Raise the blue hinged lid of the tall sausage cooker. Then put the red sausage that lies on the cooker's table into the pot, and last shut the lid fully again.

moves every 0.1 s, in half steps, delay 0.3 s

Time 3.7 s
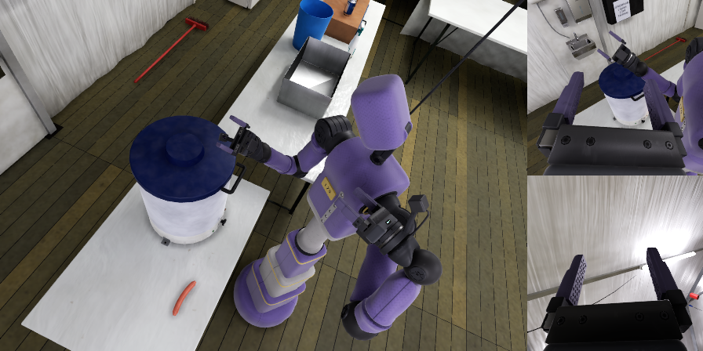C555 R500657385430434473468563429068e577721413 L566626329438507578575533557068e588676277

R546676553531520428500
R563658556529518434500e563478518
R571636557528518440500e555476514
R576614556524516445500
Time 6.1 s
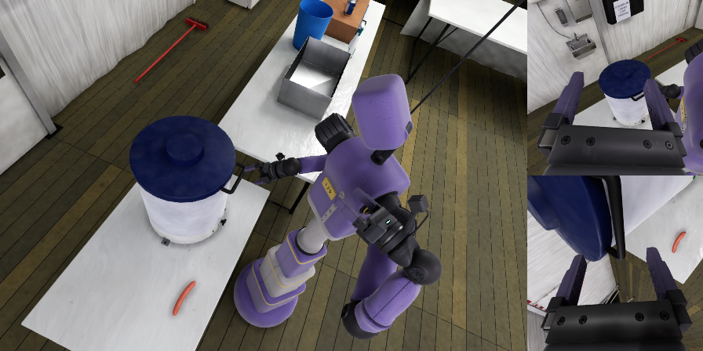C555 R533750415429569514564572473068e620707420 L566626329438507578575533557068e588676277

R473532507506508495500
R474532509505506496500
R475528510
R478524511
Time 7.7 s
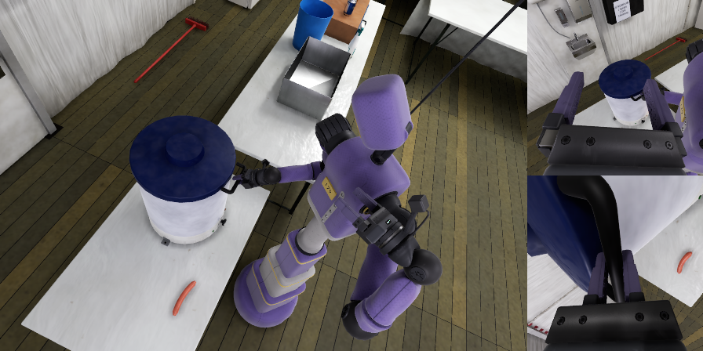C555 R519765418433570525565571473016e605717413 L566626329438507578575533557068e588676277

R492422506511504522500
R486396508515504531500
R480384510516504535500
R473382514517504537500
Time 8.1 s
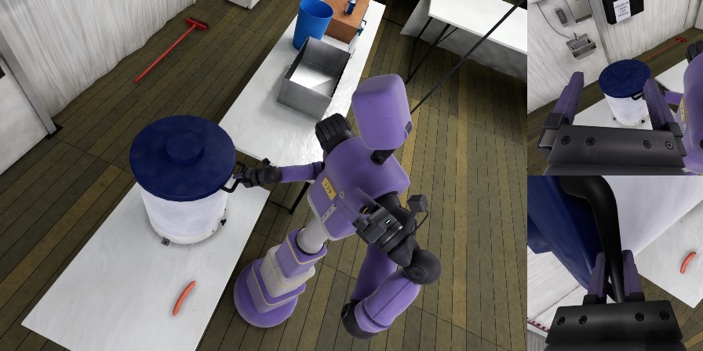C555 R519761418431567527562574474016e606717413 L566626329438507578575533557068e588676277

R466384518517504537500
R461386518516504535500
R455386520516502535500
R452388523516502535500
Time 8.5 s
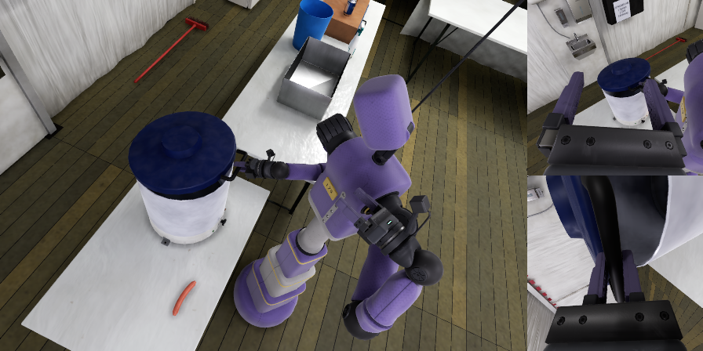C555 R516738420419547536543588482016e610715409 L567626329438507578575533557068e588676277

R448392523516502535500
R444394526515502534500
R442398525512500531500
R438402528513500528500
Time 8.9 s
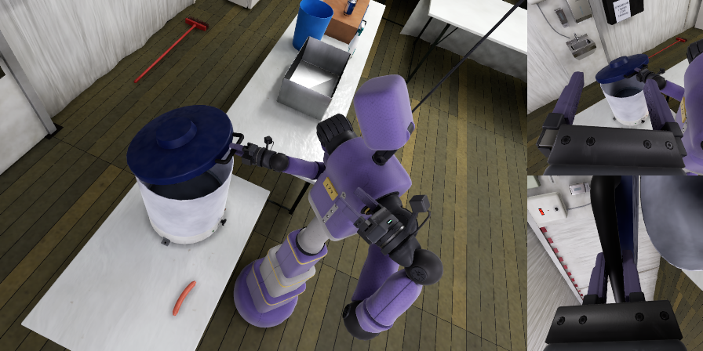C555 R508714423412522542520598491016e604718409 L566626329438507578575533557068e588676277

R437406529512500526500
R434410528510500525500
R432416530510500520500
R428420530509500516500
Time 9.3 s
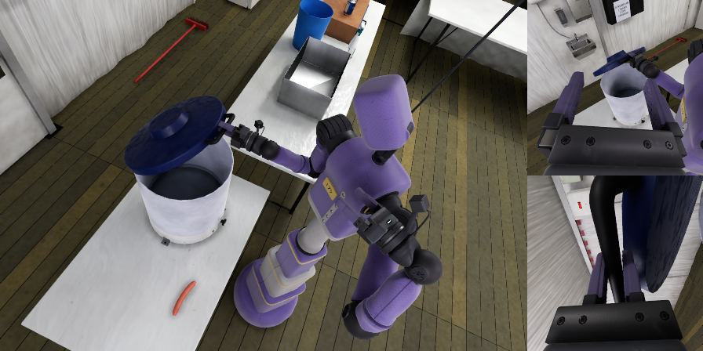C555 R496693428410498544498600500016e587721414 L566626329438507578575533557068e588676277

R426426531507498512500
R424432531506496508500
R419438532
R418442533503496500500
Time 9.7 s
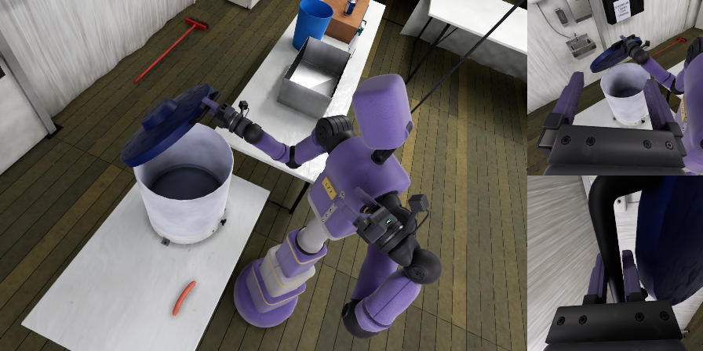C555 R481674435412482543483598506016e566717421 L566626329438507578575533557068e588676277

R415446532502496496500
R412450535499496491500
R410458533497494485500
R415466532496494481500
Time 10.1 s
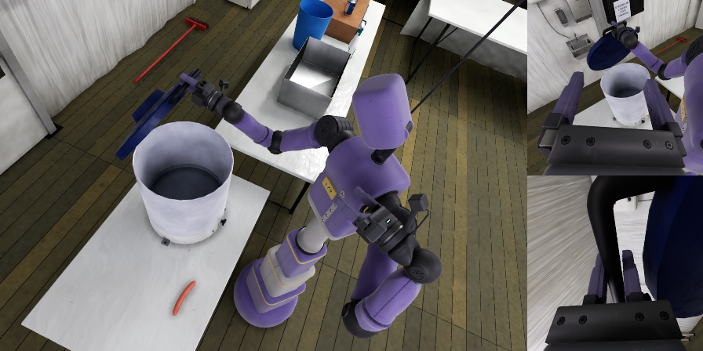C555 R463660442411479541480598508016e549705427 L566626329438507578575533557068e588676277

R433474527494496482500
R451482518497496485500
R479490508499498491500
hold
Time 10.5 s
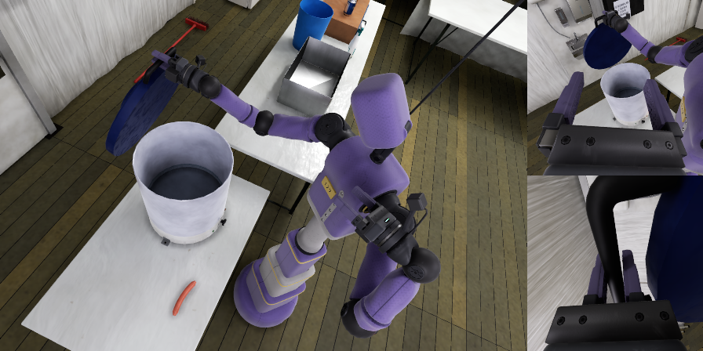C555 R443651451408489538490599503016e534685429 L566626330438507578575533557068e588676277

hold
hold
R506498495500500500516
hold
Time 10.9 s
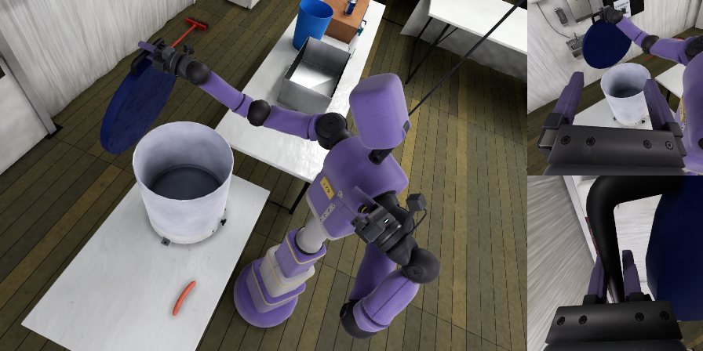C555 R435650454407497537497600501016e530675428 L565626330438507578575533557068e588676277

R508500497
hold
R517500493
R538500485
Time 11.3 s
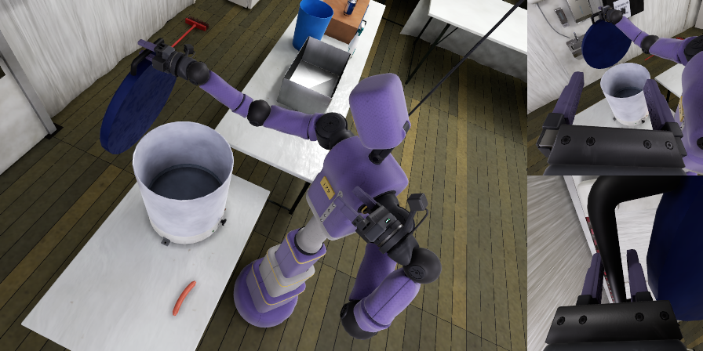C555 R435649454407497537497600500031e530675428 L566626330438507578575533557068e588675277

R564502476502500499500
R587504464502498499500
R587514449505494494500
R566528437513486483500
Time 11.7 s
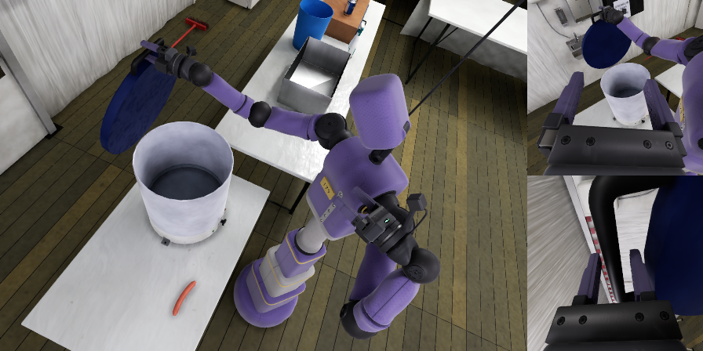C555 R439650452407497537497600501032e532679430 L565626330438507578575533557068e588676277

R540538433519480479500
R523544434521478477500e513512508
R516544437522478476500
R512542439523476478500
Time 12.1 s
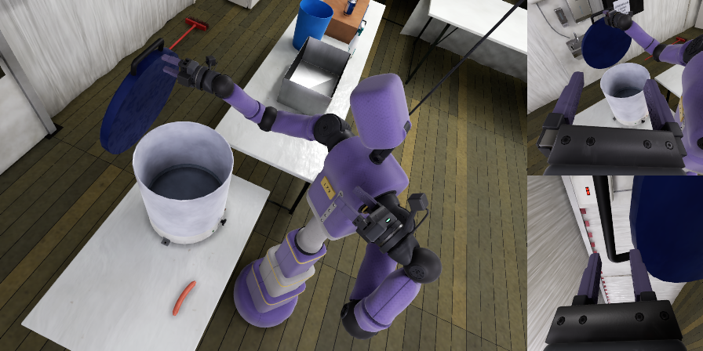C555 R455653442405501532503600506032e541689437 L566626330438507578575534557068e588676277

R514540441523476481509
R514540445521476482500
R513538446521476482517
R512538445523474483500
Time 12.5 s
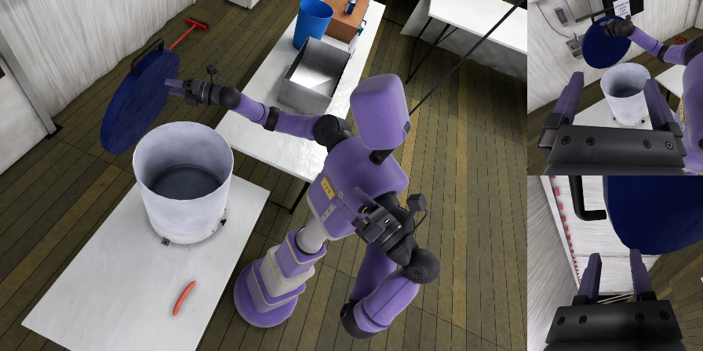C555 R458662428402513517517596524032e544691439 L565626329438507578575533557068e588676277

R510536446524474485508
R508538447524474485500
R507536448524474485507
R508536450523474488500
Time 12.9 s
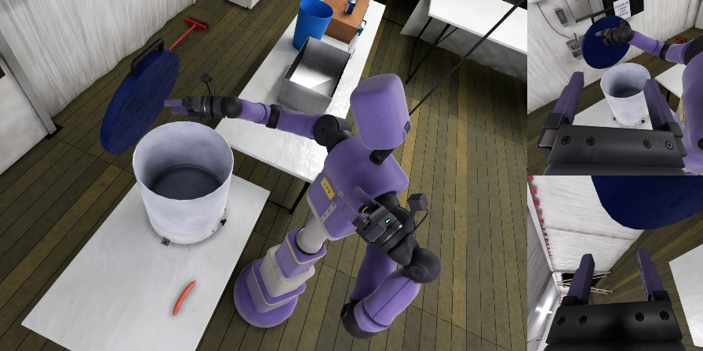C555 R460671416403524503523587543049e545690441 L566626330438507578575533557068e588676277

R509536449522474489500
R511536447522472489500
R511538447523472491500
R512538449524472492500
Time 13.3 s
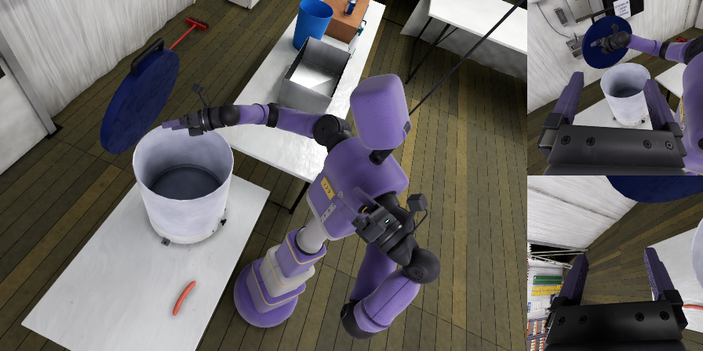C555 R460680404407535490521575563063e544688441 L566626329438507578575533557068e588676277

R511538447522472493500
R513540446521470492500
R514542445522470493500
R514542445522470496500
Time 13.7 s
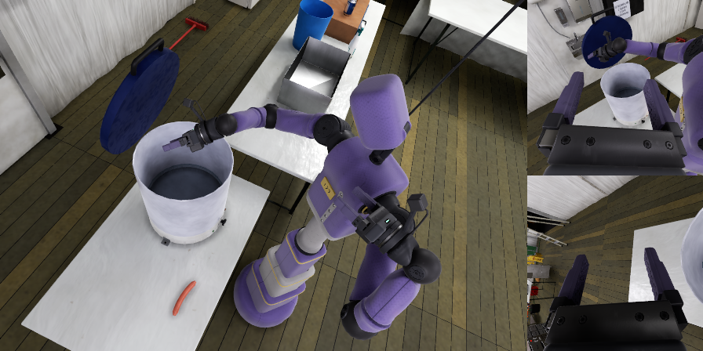C555 R462688393413544478511561578063e542688439 L566626329438507578575533557068e588676277

R516542444522470496500e487514465
R518544443520470497500
R518546440520470497500
R518546440520470497500
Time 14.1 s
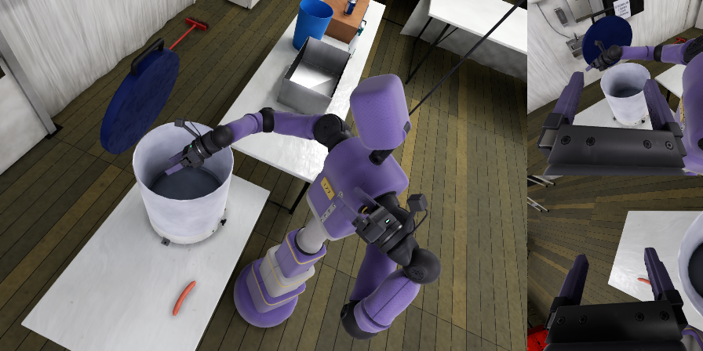C555 R463698381422553468495547588063e539689434 L566626329438507578575533557068e588676277

R520548439519468499500
R520548439518468501500
R522550439518468501500
R523552436518468501500
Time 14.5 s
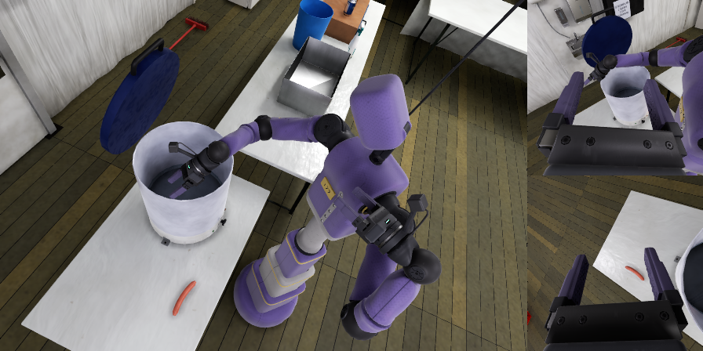C555 R466709367431561460475532591063e537691427 L566626329438507578575533557068e588676277

R525554432518468501500
R527558431517468503500
R528558430515468504500
R530562429516468505500
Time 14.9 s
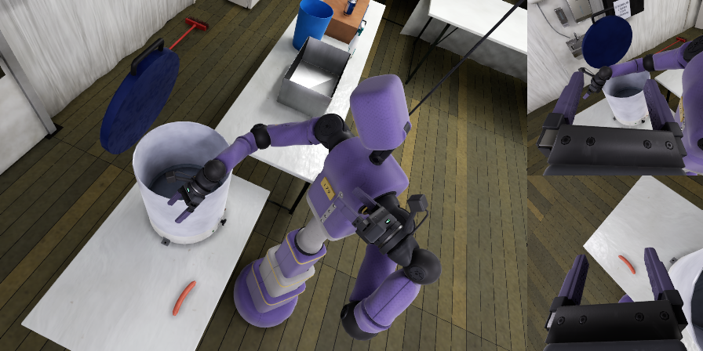C555 R470720353441566453453519586063e535693418 L566626329438507578575533557068e588675277

R527556436514470505500
R525542450510476503500e498490440
R518524470507486502500e497486458
R509510491e499490478
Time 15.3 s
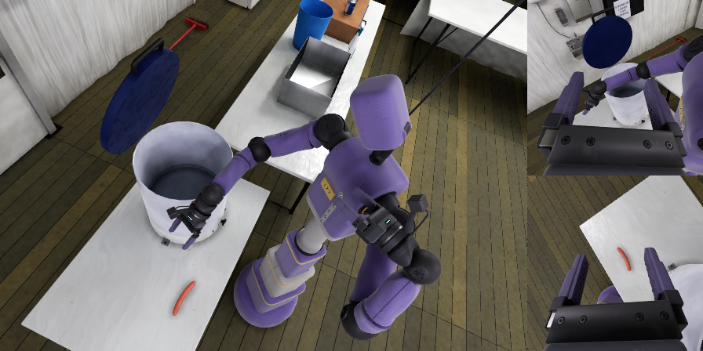C555 R475734337452571449433507574063e534695405 L566626329438507578575533557068e588675277

R505500504
hold
hold
hold
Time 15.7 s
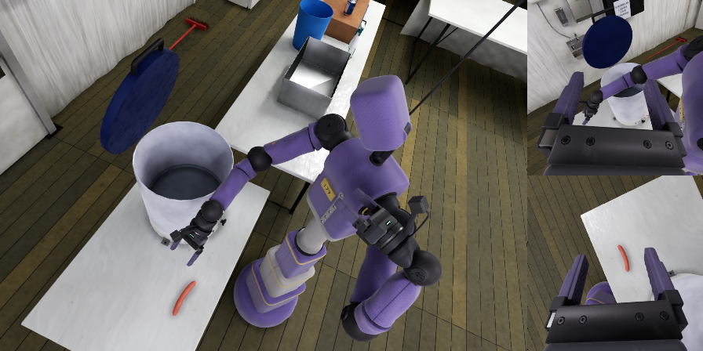C555 R478741328456573448424501565063e533693397 L566626329438507578575533557068e588675277

hold
R506498505
hold
hold
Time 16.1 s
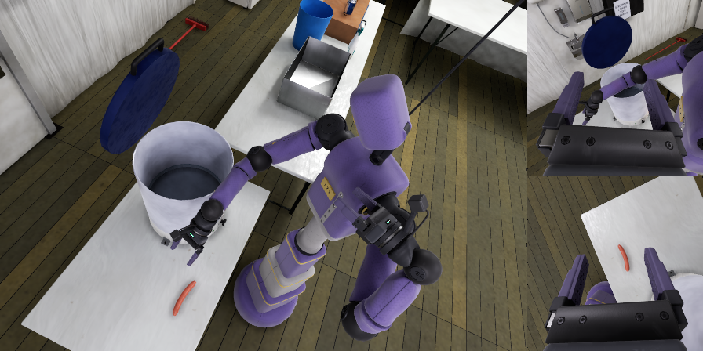C555 R478741329456573448424502565063e533693397 L566626329438507578575533557068e588675277

hold
R505498504 L504500505
R505502504e500504493 L504504505e503510500
R505510504e498510494 L502512503e506516498
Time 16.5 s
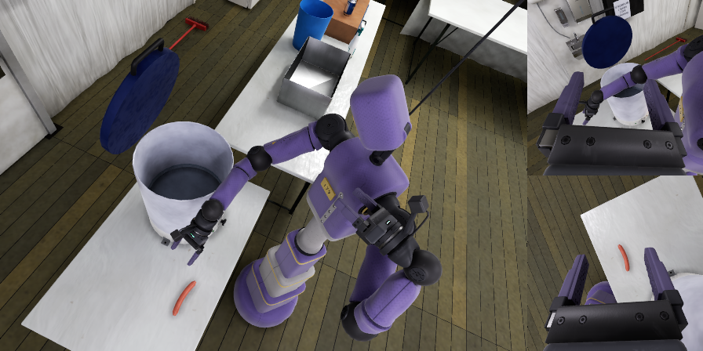C555 R478741329456573448424501565063e533693397 L566626329438507578575533557068e588675277

R505516504e498516494 L502518503e508522497
R504522505e498522494 L502524503e508528497
R504528505e500528493 L502530503e508534497
R502534503e500534493 L502536506e508540497
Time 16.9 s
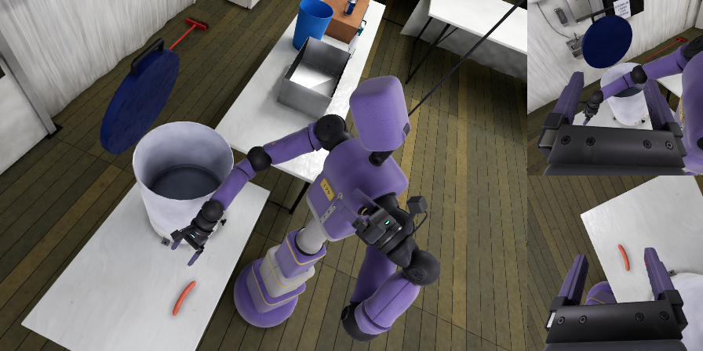C555 R478742329456573448424502565063e533695397 L566628329438507578575533557068e589677276

R504540502e500540493 L502542506e506546498
R505546504e500542493 L502546503e507550500
R504550505e502542489 L502552503e508556501
R504546505e502540489 L504548505e507552500
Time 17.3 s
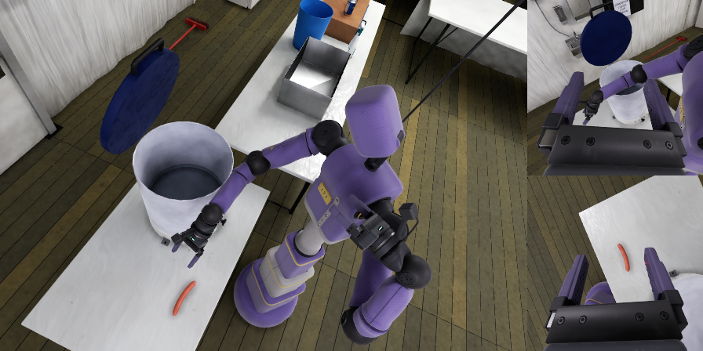C555 R478749329456573448424502565063e533701397 L566635329438507578575533557068e592684275

R505540504e500538493 L504540505e504544499
R505536504e499538496 L502538503e502540499
R504538505e500540493 L502542503e503544500
R504538505e500538493 L501540504e502542499
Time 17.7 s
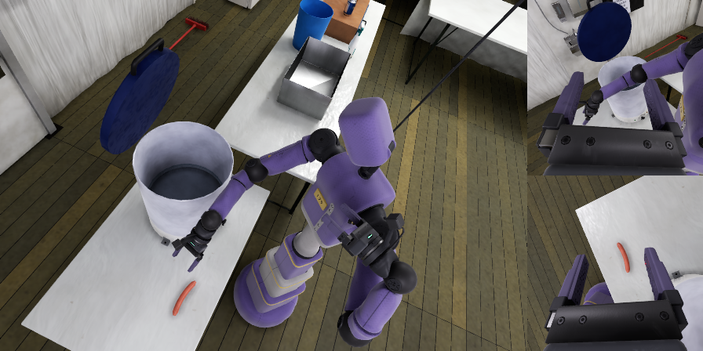C555 R478760329456573448424502565063e533711397 L566646329438507578575533557068e594695275

R505538504e500538493 L502538506e502542499
R505536504e499538496 L504536505e502540499
R505538504e498538494 L502540503e502542499
R504536505e498538494 L502540503e502542499
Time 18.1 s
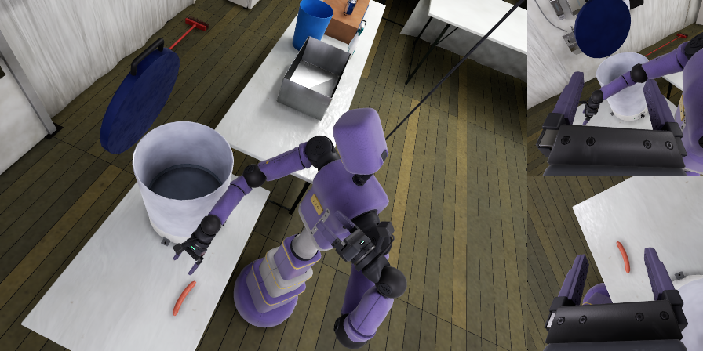C555 R478769329456573448424502565063e533720397 L566655329438507578575533557068e595704275

R502536503e499538496 L502538503e500540500
R502540503e500540493 L504540505e500542500
R504540505e499542496 L504540505e502542499
R505540504e499542496 L502542503e502544499
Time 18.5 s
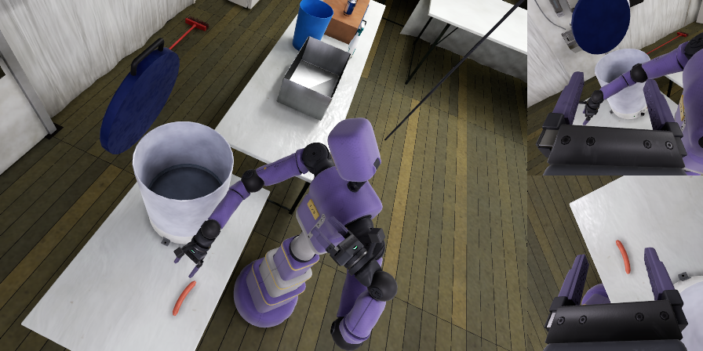C555 R478778329456573448424502565063e533729397 L566664329438507578575533557068e596713274

R505542504e500542493 L501544504e503548500
R504538505e499538496 L501538504e500540500
R504538505e499538496 L502538503e500542500
R502538503e498538494 L502540503e502542499
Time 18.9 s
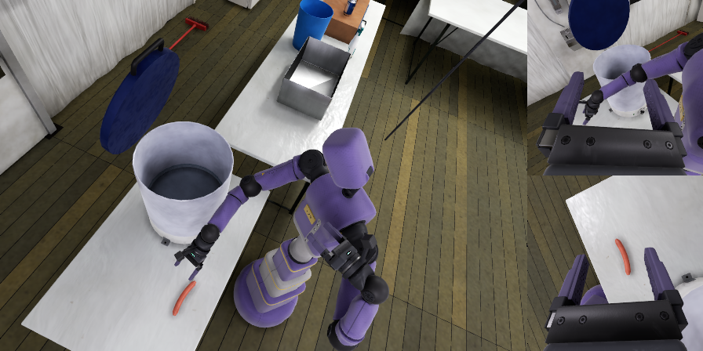C555 R478787329456573448424502565063e533738397 L566673329438507578575533557068e596722274

R504538502e499540496 L504540505e502542499
R505540504e499542496 L502542503e500544500
R505540504e499540496 L502540503e500542500
R502536503e498538497 L501538504e499538498
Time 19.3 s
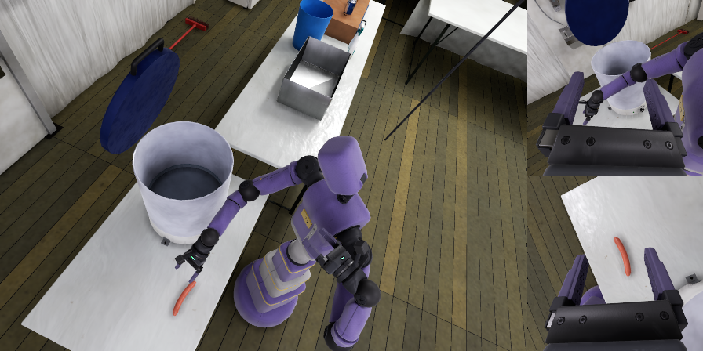C555 R478797329456573448424502565063e532747397 L566682329438507578575533557068e597731273

R502538503e498540497 L501540504e500540497
R505540504e498542497 L502542503e502544499
R505540504e499542496 L504540505e500544500
R504538505e498540497 L504538505e499540498
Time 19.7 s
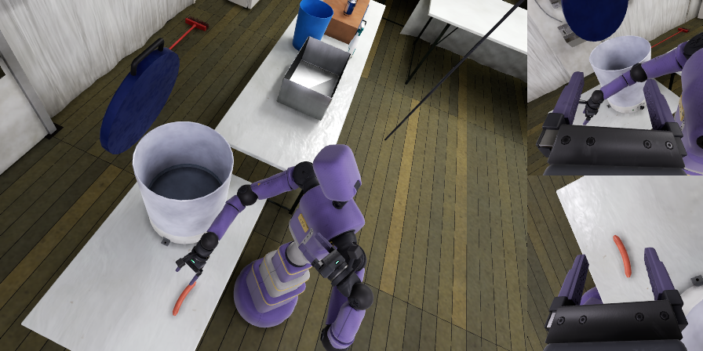C555 R478805329456573448424502565063e532756397 L566691329438507578575533557068e598740273

R502540503e496540495 L502540503e502542499
R502538503e498540497 L502540503e502542499
R504538502e498540497 L501542504e500544500
R504540502e498540497 L501542504e500544500
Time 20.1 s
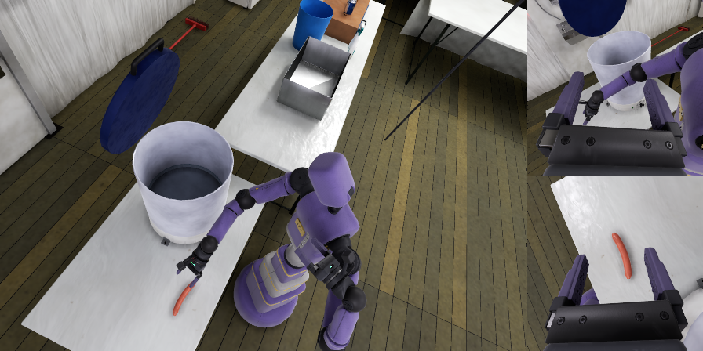C555 R478815329456573448424501565063e532766398 L566700329438507578575533557068e598748272

R502540503e498542497 L502540503e500542497
R502538503e496542498 L502538503e500540497
R504540505e496542498 L502542503e502544499
R504540505e496540498 L502542503e502544499
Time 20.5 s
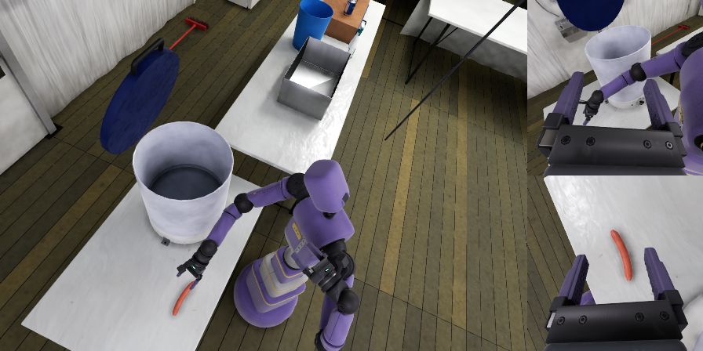C555 R478824329456573448424502565063e531775398 L566710329438507578575533557068e599758272

R504536502e496540498 L502538503e500538497
R504532502e494540499 L502532503e501532494
R502526503e494536502 L502526503e501526494
R502520503e494526499 L504522505e502522496
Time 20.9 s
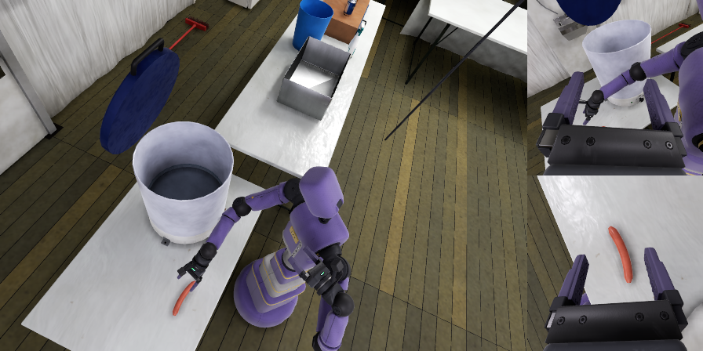C555 R478833329456573448424502565063e530784399 L566719329438507578575533557068e600767271

R502514503e498514497 L504516505e502516499
Le504510499
hold
hold
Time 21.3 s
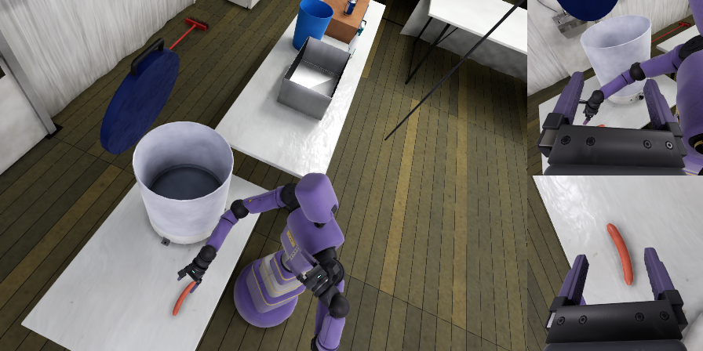C555 R478840329456573448424502565063e529792400 L566725329438507578575533557068e601772270

R504504502 L501504504
R504514502e496510495 L500514503e503514500
R502526503e493522498 L500526503e508526497
R502538503e493536498 L501538502e509538496
